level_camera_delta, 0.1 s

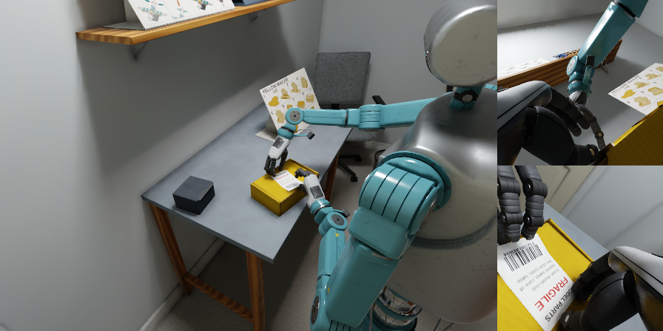R 79 646 828, -1 100 1, -73 0 -68, 28, tips 15 26 125, 21 69 125, 4 68 125. L 160 631 742, -31 45 84, 16 89 -42, 23, tips 15 -27 124, 21 -65 126, 4 -66 125. Base. Camera 734, -3 60 80, 100 5 0

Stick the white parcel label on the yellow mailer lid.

R502509501500500499501t501499501i500499500m500499500 L499501502500500500498t500498500i500500500m500500500 B500500500
